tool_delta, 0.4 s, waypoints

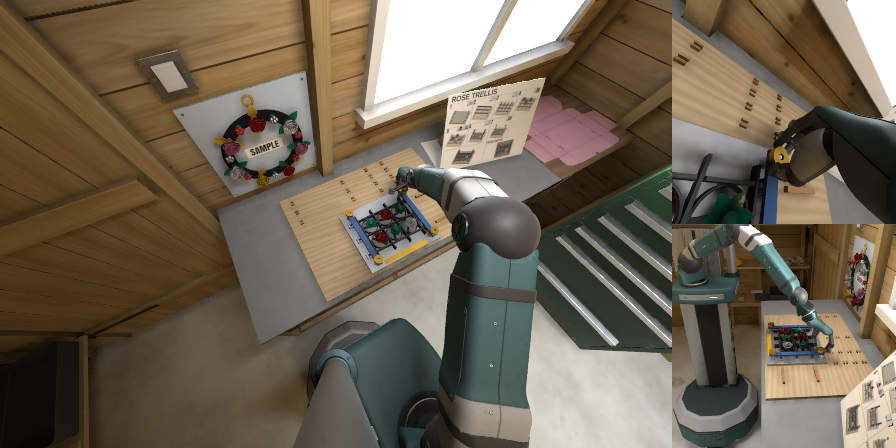R 256 717 521, 11 99 0, -4 0 100, 20, tips 12 28 124, 24 62 125, 5 64 125. Base. Head 63 63. Camera 1585, 0 89 46, 100 0 0

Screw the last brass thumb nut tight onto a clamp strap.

R498501499500522531485t509538482i497483493m501481490
